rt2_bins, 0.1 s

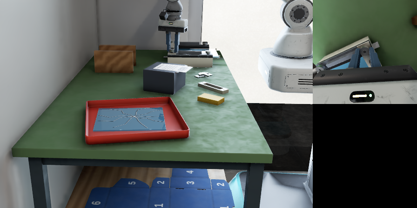R 526 -53 74, 0 -1 -100, 95 -30 0, 22. Base. Camera 435 1506 402, 9 -93 -34, -99 -10 0

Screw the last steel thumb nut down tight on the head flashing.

0 128 128 128 128 128 105 216 128 128 128
